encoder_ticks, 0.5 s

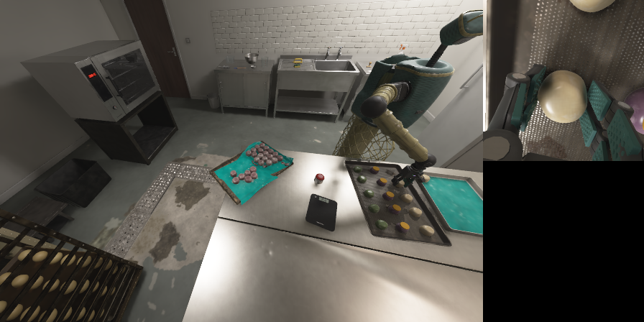R joints 114 54 38 121 85 56 -96, 591 -299 833, 0 0 -100, -36 -93 0, 53. Torso joints 689. Base. Camera 1095 -1448 1826, -68 6 -73, 14 99 -5
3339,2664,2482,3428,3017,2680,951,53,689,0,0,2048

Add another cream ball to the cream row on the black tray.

3334,2662,2480,3427,3009,2674,955,49,689,0,0,2048
